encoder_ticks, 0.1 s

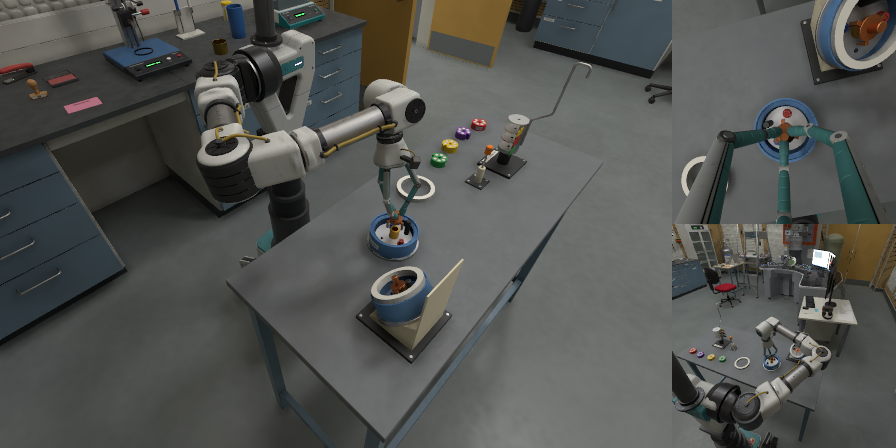R joints 98 38 -85 108 -98 92 25, 523 -76 112, 24 -1 -97, -70 -69 -17, 9, tips 0 -9 200, 10 6 199, -10 6 200. Torso joints 315. Base. Camera 855 -701 767, -46 53 -71, 76 65 0
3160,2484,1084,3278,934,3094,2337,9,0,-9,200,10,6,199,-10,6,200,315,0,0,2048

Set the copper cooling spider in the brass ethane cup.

3156,2479,1080,3275,932,3096,2344,0,0,-1,197,-1,-1,195,1,-1,195,315,0,0,2048
